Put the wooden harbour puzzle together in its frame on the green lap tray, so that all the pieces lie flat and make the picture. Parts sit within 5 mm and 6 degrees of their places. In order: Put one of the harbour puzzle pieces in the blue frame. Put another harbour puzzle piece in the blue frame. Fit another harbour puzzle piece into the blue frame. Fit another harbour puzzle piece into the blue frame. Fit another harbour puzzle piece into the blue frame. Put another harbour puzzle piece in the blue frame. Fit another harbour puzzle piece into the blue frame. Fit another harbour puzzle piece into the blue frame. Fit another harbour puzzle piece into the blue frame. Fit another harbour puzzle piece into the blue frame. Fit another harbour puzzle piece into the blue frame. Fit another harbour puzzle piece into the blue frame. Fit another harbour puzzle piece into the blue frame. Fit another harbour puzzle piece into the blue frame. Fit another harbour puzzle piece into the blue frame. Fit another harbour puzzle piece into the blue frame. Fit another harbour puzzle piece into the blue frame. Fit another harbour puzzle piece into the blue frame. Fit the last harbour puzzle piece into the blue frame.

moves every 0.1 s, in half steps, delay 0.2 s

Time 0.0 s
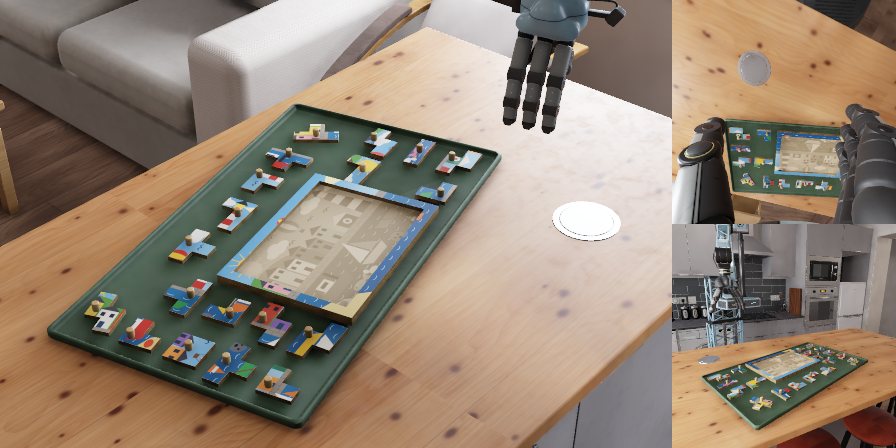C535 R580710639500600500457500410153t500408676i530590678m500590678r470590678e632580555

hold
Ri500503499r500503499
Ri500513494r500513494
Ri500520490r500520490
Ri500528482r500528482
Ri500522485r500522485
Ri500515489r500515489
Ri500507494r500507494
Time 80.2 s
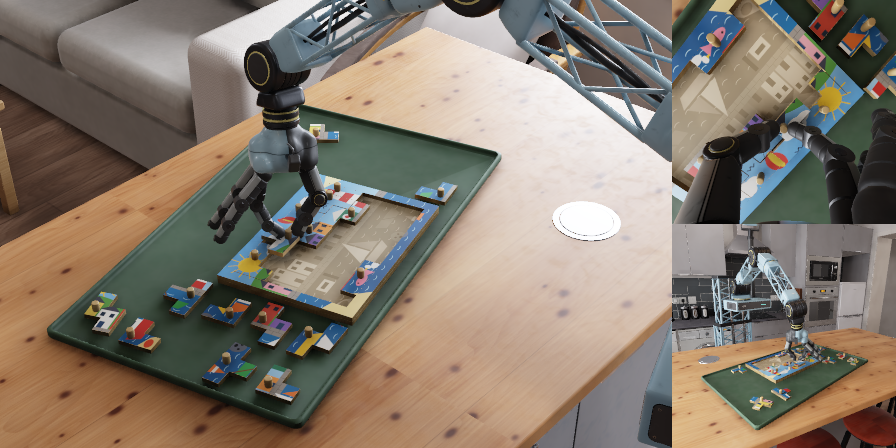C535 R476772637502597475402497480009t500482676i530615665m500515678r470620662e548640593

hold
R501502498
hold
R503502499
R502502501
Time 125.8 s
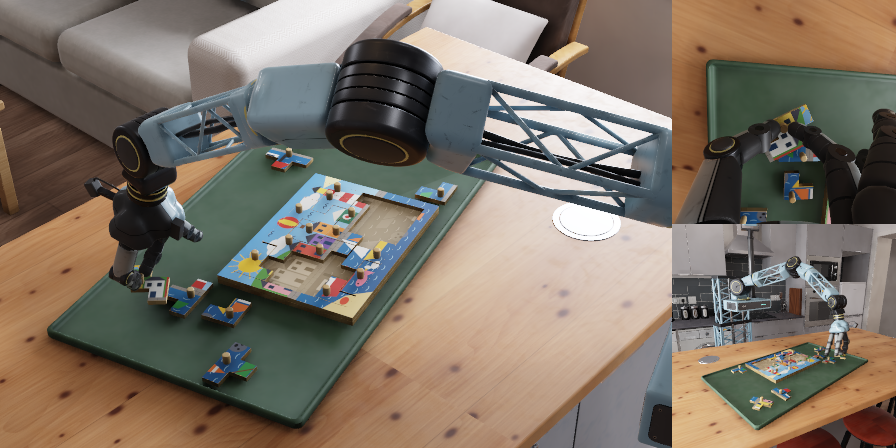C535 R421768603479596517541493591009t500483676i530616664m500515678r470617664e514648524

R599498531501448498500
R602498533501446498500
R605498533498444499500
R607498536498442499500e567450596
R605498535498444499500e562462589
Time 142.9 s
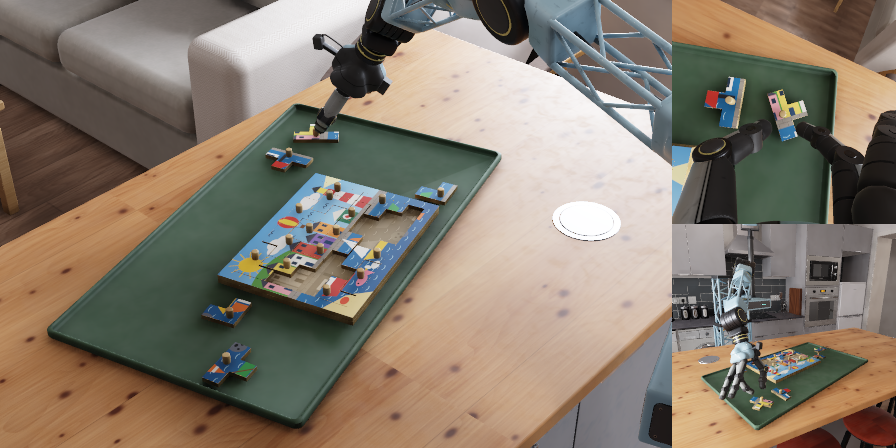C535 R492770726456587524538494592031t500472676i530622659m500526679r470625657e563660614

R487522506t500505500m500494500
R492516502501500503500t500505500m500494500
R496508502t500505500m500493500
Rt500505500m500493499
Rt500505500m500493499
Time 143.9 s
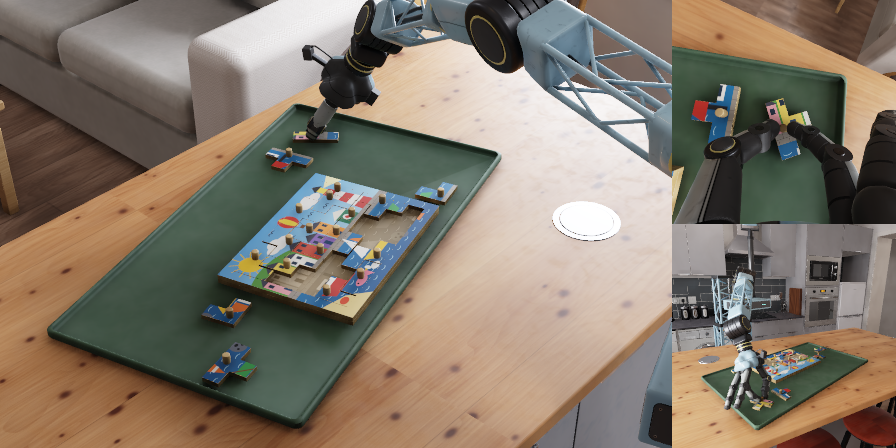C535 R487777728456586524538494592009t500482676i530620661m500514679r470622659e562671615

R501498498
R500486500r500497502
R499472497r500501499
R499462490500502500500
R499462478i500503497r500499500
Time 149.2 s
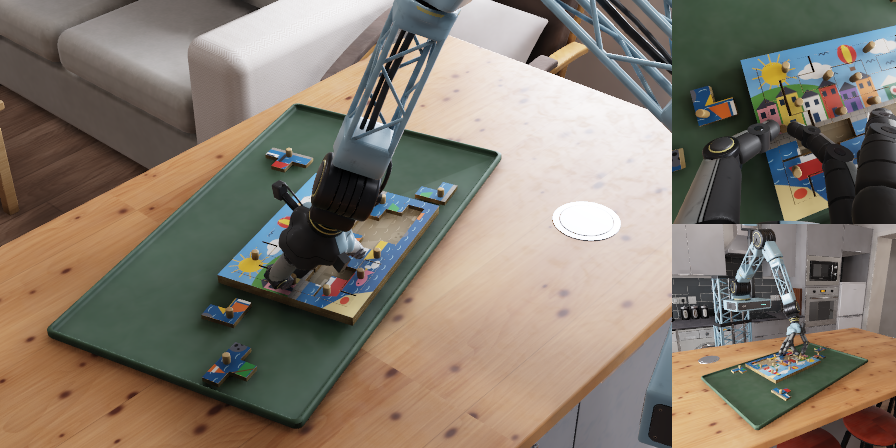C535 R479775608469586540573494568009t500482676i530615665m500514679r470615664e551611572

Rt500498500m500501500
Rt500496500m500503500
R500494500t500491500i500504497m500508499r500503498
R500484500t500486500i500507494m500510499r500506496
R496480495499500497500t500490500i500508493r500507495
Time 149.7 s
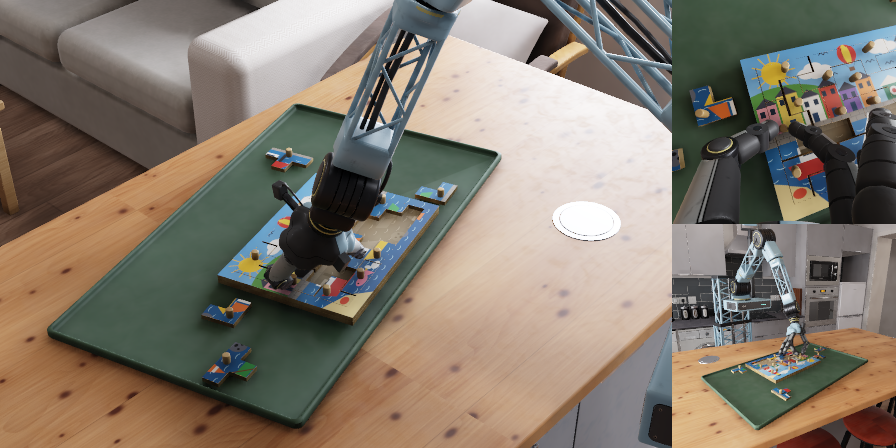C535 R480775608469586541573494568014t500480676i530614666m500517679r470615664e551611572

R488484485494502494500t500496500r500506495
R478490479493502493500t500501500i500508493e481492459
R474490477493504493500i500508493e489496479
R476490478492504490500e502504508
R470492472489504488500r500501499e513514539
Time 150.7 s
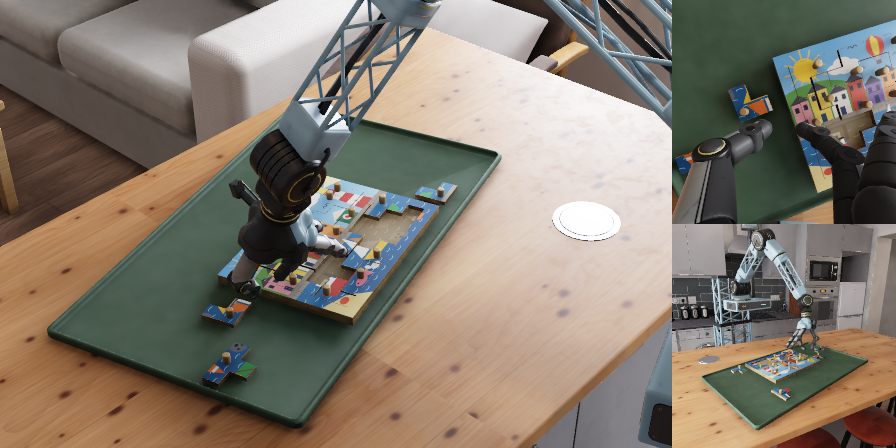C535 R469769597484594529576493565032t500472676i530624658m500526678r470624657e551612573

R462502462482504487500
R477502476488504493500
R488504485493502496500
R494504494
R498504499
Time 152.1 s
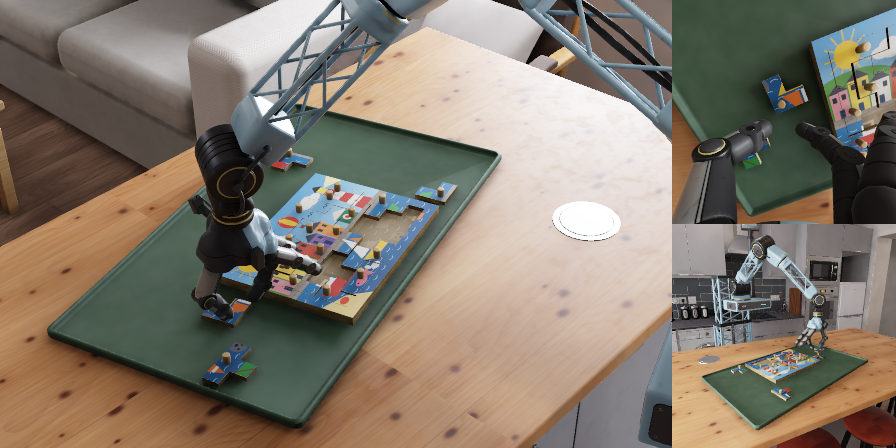C535 R459770587497599516578493562031t500472676i530624658m500526678r470625657e547625582

R479528522t500504500m500495500
R486526515t500504500m500495500
R492518509t500504500m500495500
R496510502t500504500m500495500
Rt500504500m500495500
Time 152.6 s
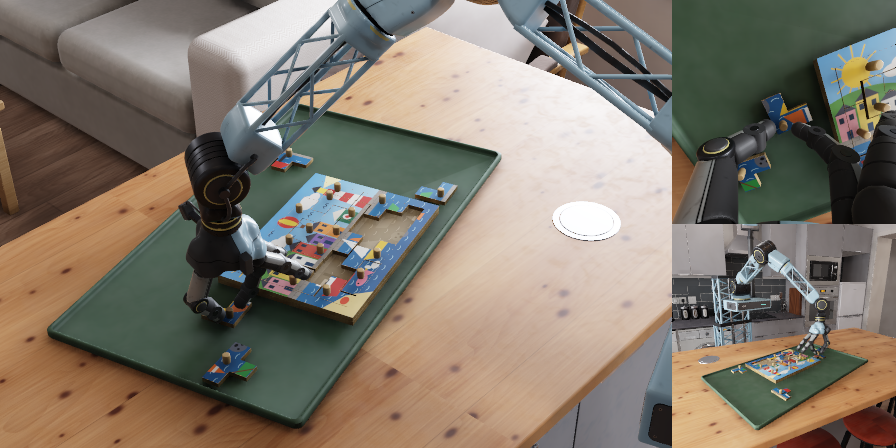C535 R454777592497599515578493563019t500477676i530623659m500519678r470625657e544633584

Rt500504500m500495500
Rt500504500m500495500
Rt500500501m500499500
Rt500501499i500500499m500497498r500497503
Ri500499501r500495504
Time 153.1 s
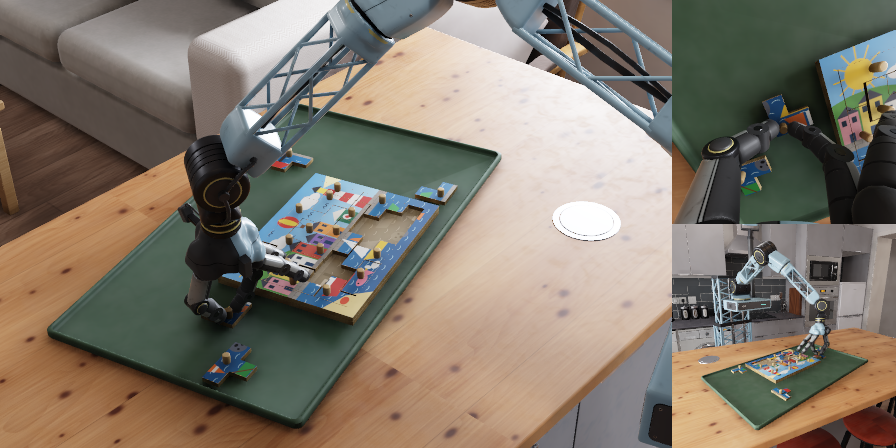C535 R454777592496599516578493563010t500482676i530623659m500514679r470625657e543634584

Rt500503499i500499501m500496499r500494505
R500498500i500500499r500494505
R500486500i500499500
R502472501r500497502
R505460503500494500500i500497503
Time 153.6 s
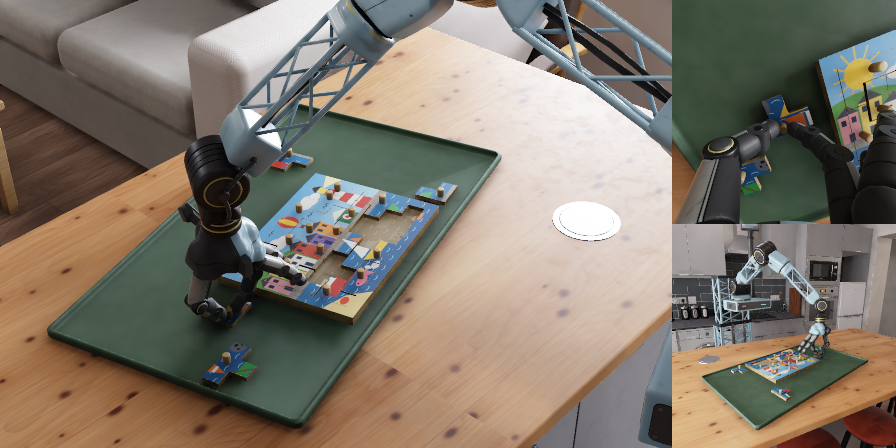C535 R454777592497599516578493563009t500482676i530620661m500514678r470618662e544634584

R510460506498486499500
R520468517498472499500e533476518
R531480529500456500500i500500499r500500501
R543490537500438500500
R551496544499428502500
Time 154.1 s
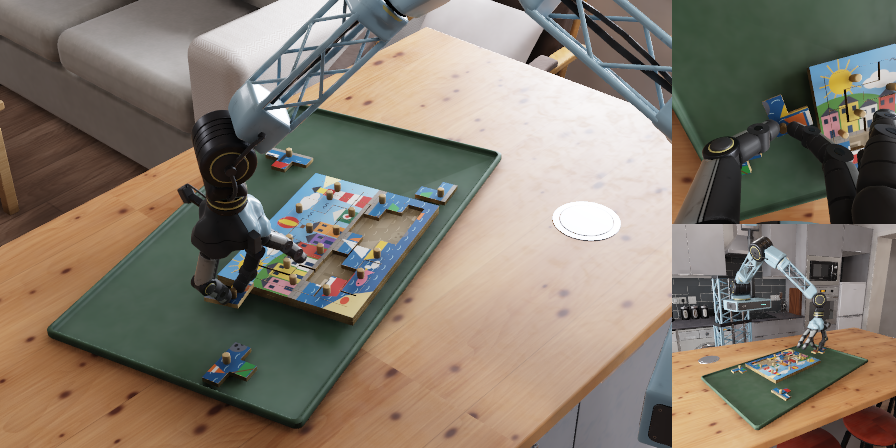C535 R457768595495599515568493573009t500482676i530617664m500514678r470616664e549628586

R553500547499424502500i500499501r500502499
R551500546500424500500
R549500542498426499500
R547500541498428499500e577522565
R549500542497430501500e576526559
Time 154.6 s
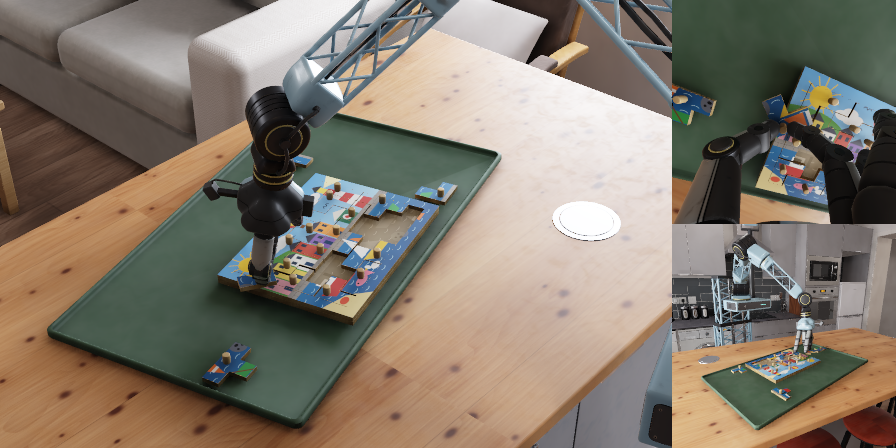C535 R469768606487599509508492599009t500482676i530616664m500514678r470617664e567627602

R546498543499432502500e575532557
R546502540500434500500
R544500539500434500500
R544500539500434500500e580566560
R544500542500434500500e578572556
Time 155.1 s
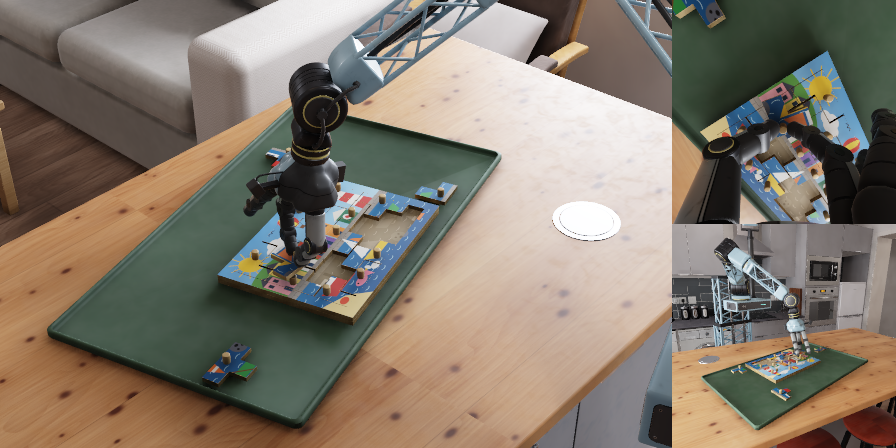C535 R482768616485599499448493585009t500482676i530616664m500514678r470617664e587635617

R546502543500434500500e566560541
R543500541500434500500e555546530
R535500531500444500500e537536521
R522500518498468499500e520518510
R507502507498486499500
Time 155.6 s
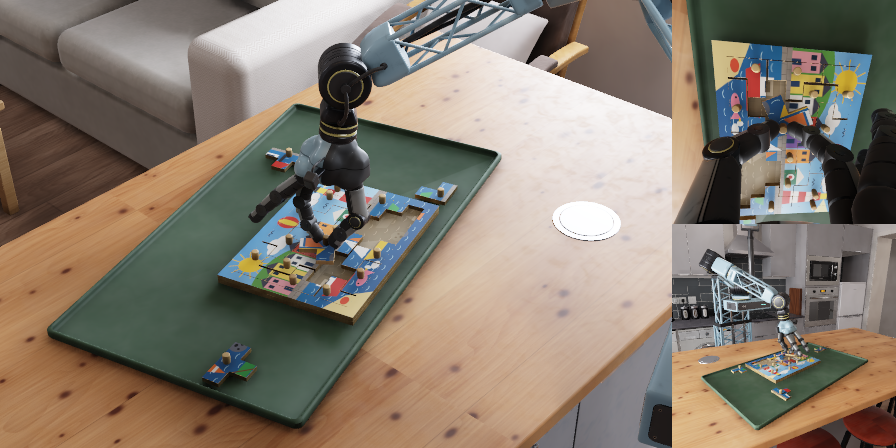C535 R493768626488599490409493540009t500482676i530616664m500514678r470617664e605650629

R501500503500494500500
R503500502501496498500
R505500503501496498500
R503500502500494500500
R503500502500494500500
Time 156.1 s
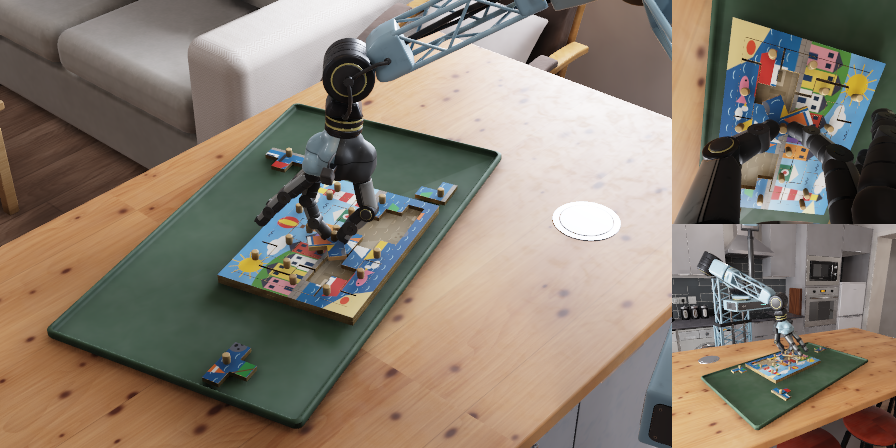C535 R496768628490599488404494529009t500482676i530616664m500514678r470617664e608652631

R505498503500494500500
R503500502500494500500
R503500502500494500500
R503500502500494500500
R502500504500494500500
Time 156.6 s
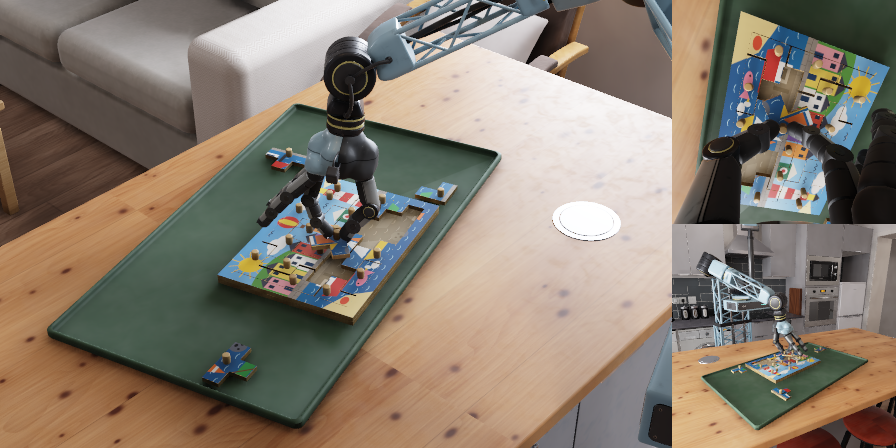C535 R497768629490599488403493523009t500482676i530616664m500514678r470617664e609653631

R503500502500494500500e508514505
R503500502500494500500e514522508
R505500503500494500500e514524508
R506500506500494500500e512522507
R502500504500494500500e512526507
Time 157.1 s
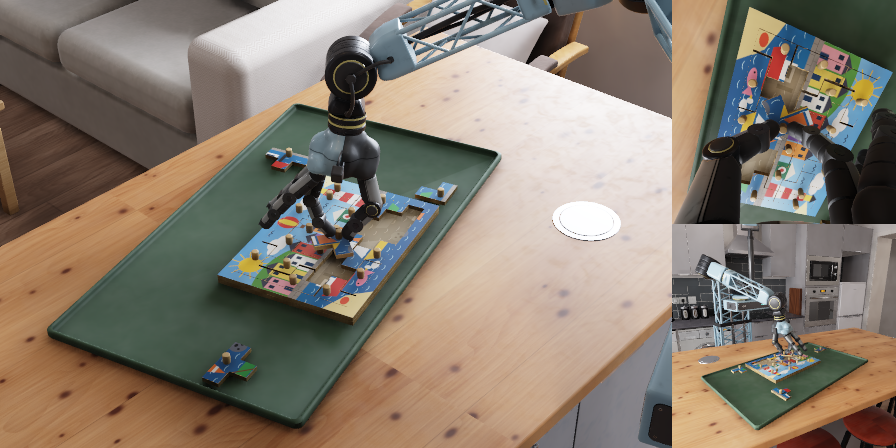C535 R498768630491599487402493518009t500482676i530616664m500514678r470617664e610656632

R500502496500492500500e513554513
R497504486498490499500e517590518
R496504488498490499500e520614517
R498500499500492500500e520626513
R505498510
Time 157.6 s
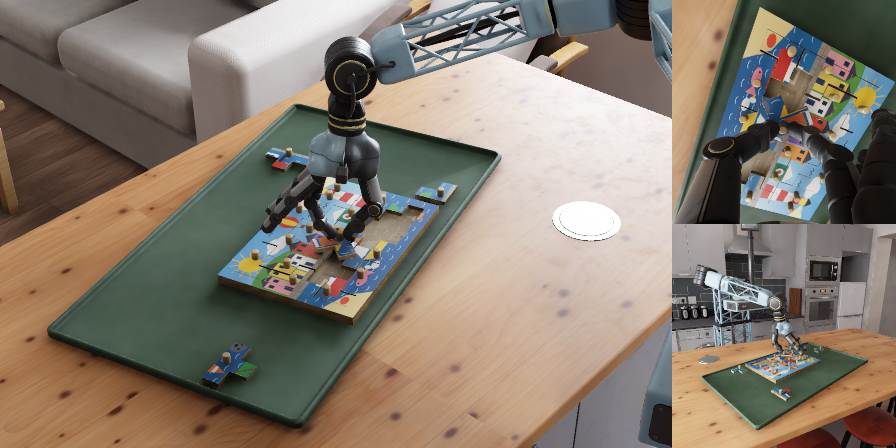C535 R498768629492599486401494511009t500482676i530616664m500514678r470617664e614669636

R513496520502500501500
R513498517
R506498509
hold
hold
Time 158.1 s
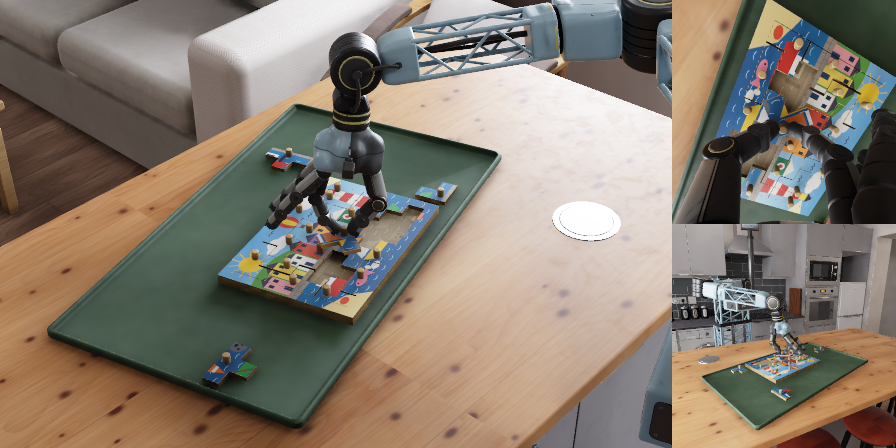C535 R500768632492599486401493508009t500482676i530616664m500514678r470617664e619684637

hold
hold
hold
R501494498
R501486498500502500500
R500486500500506500500
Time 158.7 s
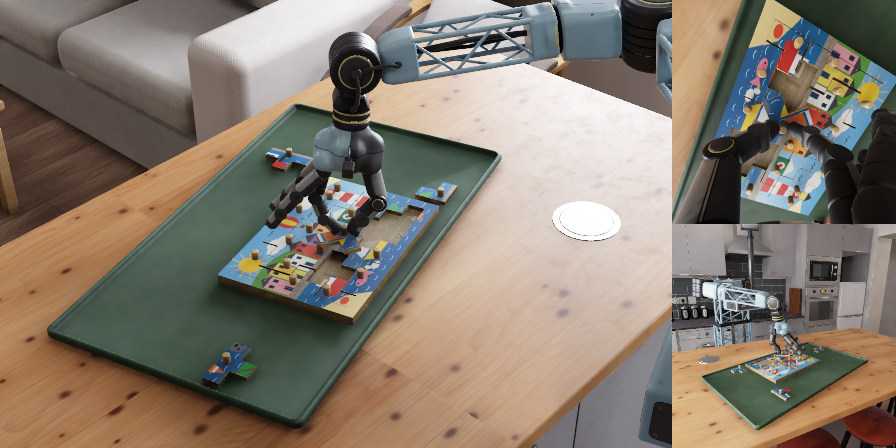C535 R500768632492599486401493508009t500482676i530616664m500514678r470617664e619684637

R502490501500514500500
R503494502500530500500
R505494503500546500500
R507496504500562500500
R507498504500572500500
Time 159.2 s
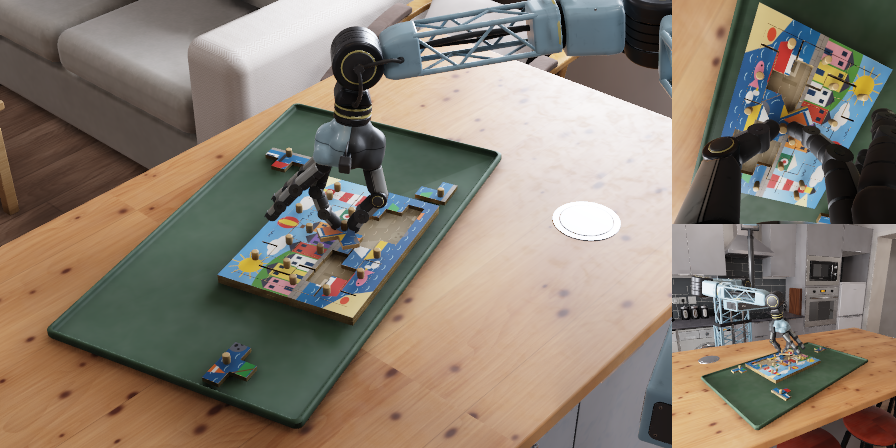C535 R500765632491599487402493520009t500482676i530616664m500514678r470617664e621682637

R507500504500576500500
R508500503500576500500
R508500503500576500500
R507498504500574500500
R507498504500574500500
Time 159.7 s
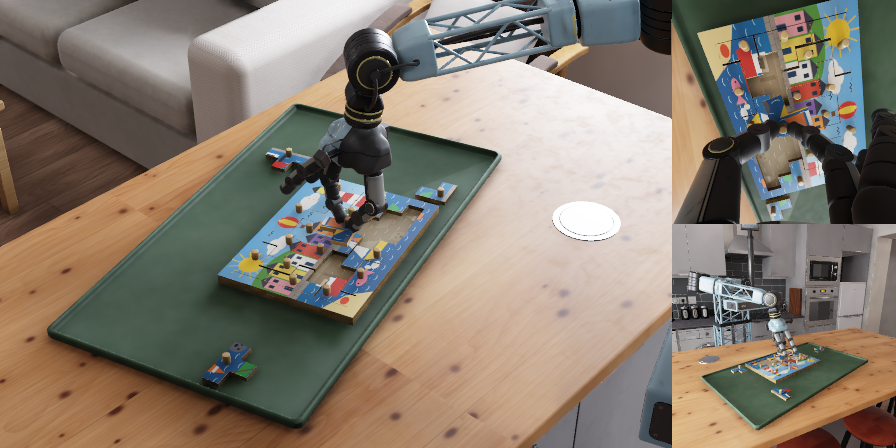C535 R502765633485599496433493574009t500482676i530616664m500514678r470617664e625676637

R507500504500576500500
R505500503500576500500
R505500503500576500500e509588508
R505500503500576500500
R509502508500586500500
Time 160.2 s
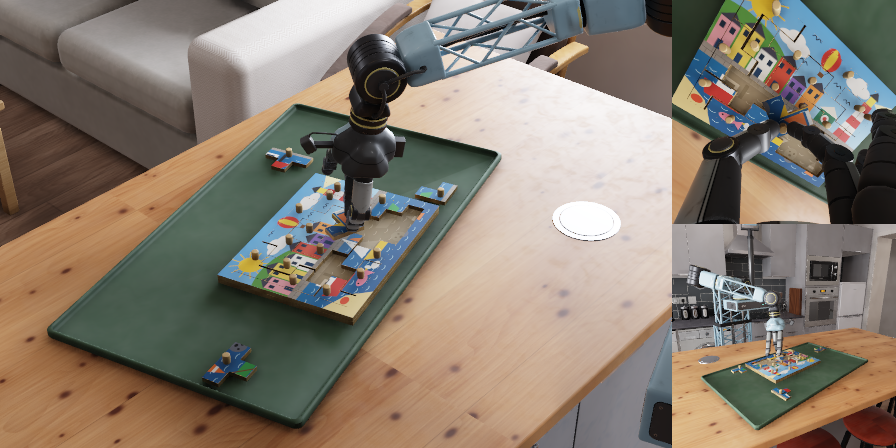C535 R503765635486599506496493600009t500482676i530616664m500514678r470617664e625668637

R507498507500588500500
R503498502500584500500
R505500503501582498500
R506502506501582498500
R506500506500584500500
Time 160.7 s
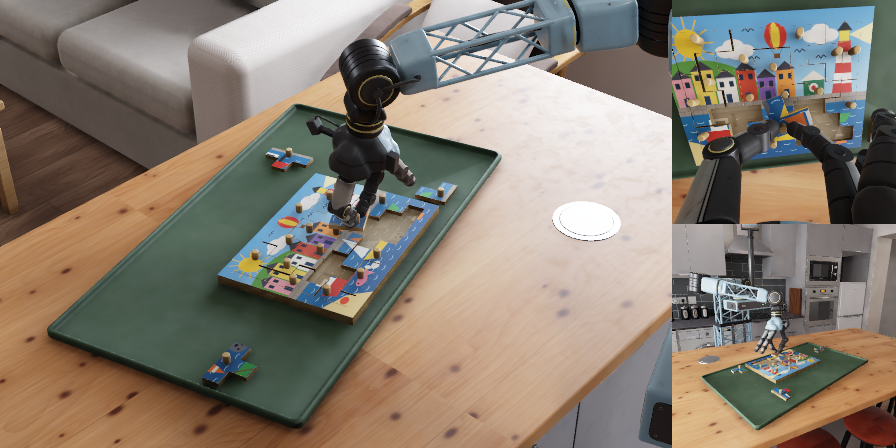C535 R505765636493599514564493577009t500482676i530616664m500514678r470617664e623677637

R506498506500586500500
R506498506500588500500
R505500508501588498500
R506500506498590499500
R505500508500590500500
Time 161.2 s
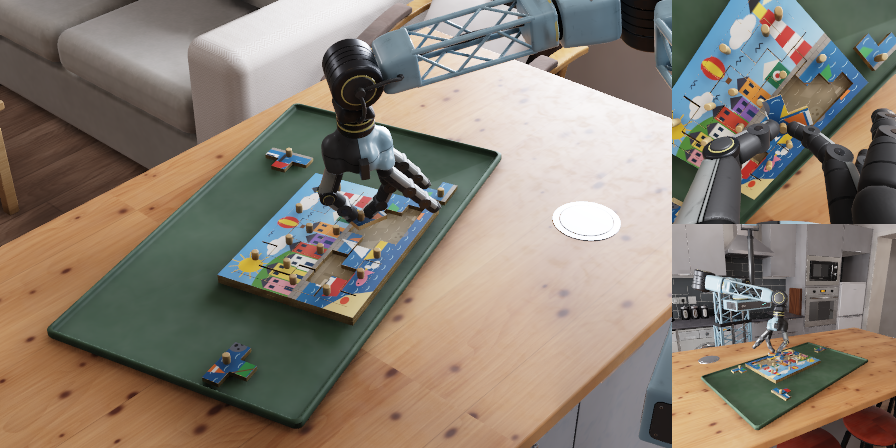C535 R507765638505599515599494510009t500482676i530616664m500514678r470617664e616674636

R506500509500590500500
R507500507500590500500
R509500508498590499500
R508500510498590499500
R506500509500590500500
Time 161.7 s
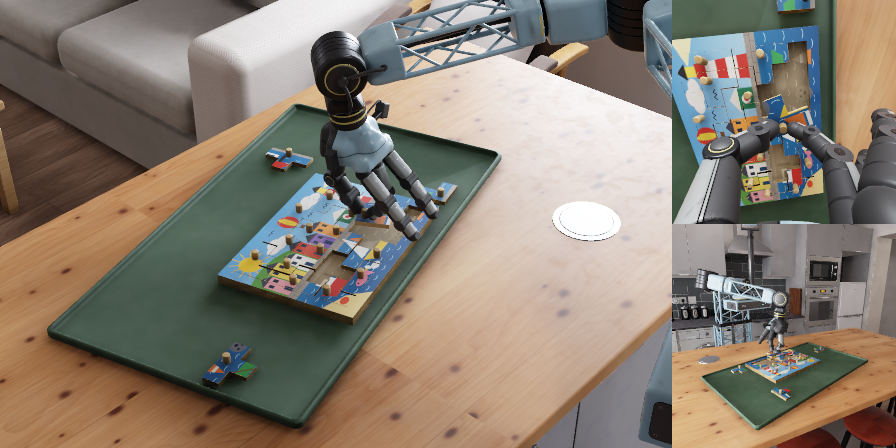C535 R509765640514599507574494434009t500482676i530616664m500514678r470617664e612673636

R507500507501590498500
R509498508500590500500
R509498508500590500500
R511500509500590500500
R509500508500588500500
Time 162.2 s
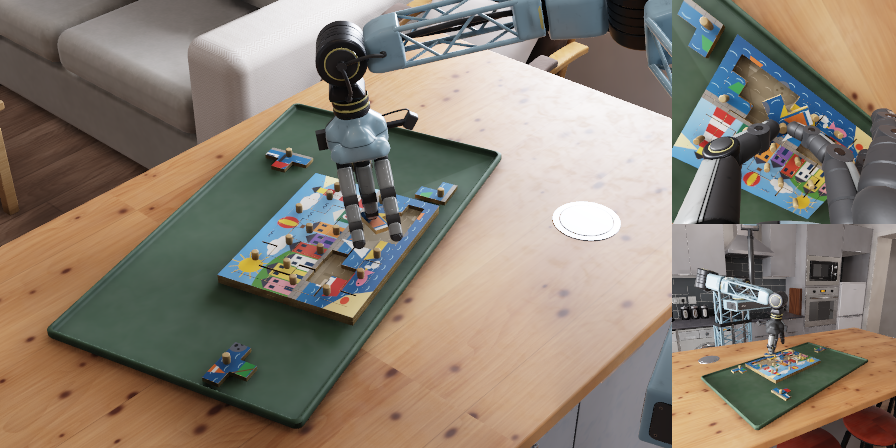C535 R511765641514599494501494400009t500482676i530616664m500514678r470617664e613673636

R509498508500580500500e549606512
R508498505499568502500
R507508507499560502500
R506514506500542500500
R501522498500520500500e511626493
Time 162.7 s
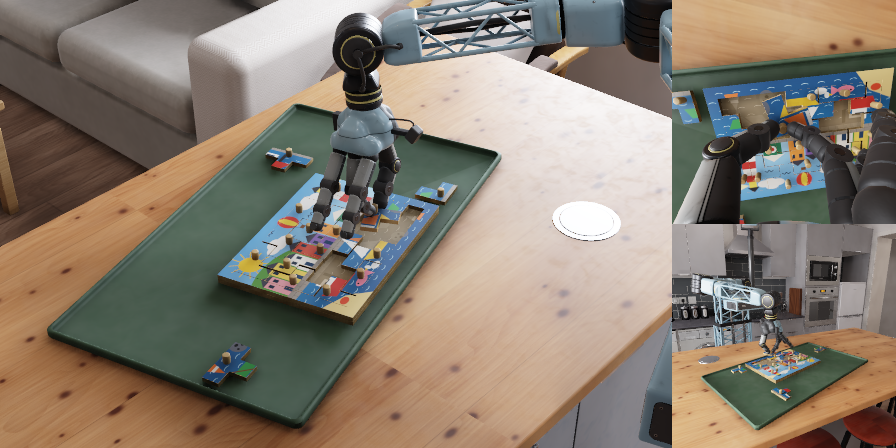C535 R513765643506599486435494425009t500482676i530616664m500514678r470617664e622682638

R501530498500508500500e506686483
R505532503500504500500e503648483
R505526503
R501514498
hold
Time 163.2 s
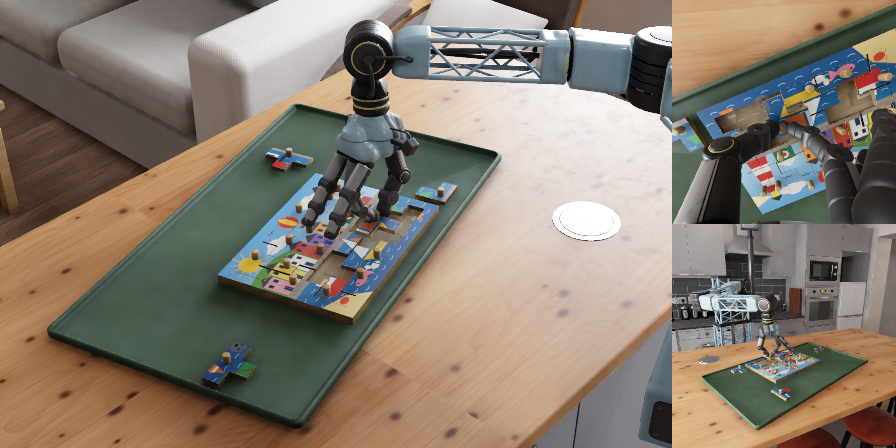C535 R513770644503599485420493440009t500482676i530616664m500514678r470617664e625706636

hold
hold
R500500500500502500500
hold
hold
